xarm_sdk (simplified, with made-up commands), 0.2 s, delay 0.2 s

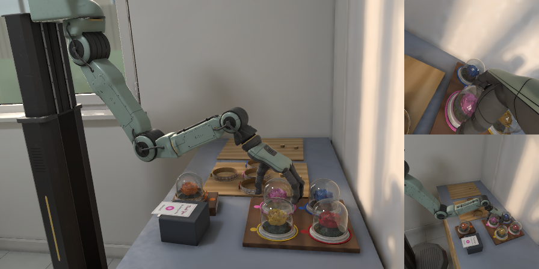R 729 -159 66, 0 0 -100, 96 -27 0, 104, tips 19 -5 149, 27 118 150, 5 118 150, -16 117 146. Base. Camera 750 -1186 550, -22 94 -27, 97 21 -8
arm.set_servo_cartesian([728.5, -159.3, 65.9, -179.9, 0.0, 74.1])
arm.set_gripper_position(765)
arm.move_thumb(18.8, -4.9, 148.7)
arm.move_index(27.5, 117.9, 149.9)
arm.move_middle(4.9, 117.8, 149.9)
arm.move_ring(-15.8, 116.9, 145.8)
base.move(0.0, 0.0, 0.0)

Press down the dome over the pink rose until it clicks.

arm.set_servo_cartesian([728.7, -159.4, 74.4, -179.9, 0.0, 74.1])
arm.set_gripper_position(772)
arm.move_thumb(19.8, -5.9, 148.7)
arm.move_index(27.4, 118.2, 149.9)
arm.move_middle(5.0, 118.5, 149.9)
arm.move_ring(-15.8, 118.3, 145.7)
base.move(0.1, 0.0, 0.0)
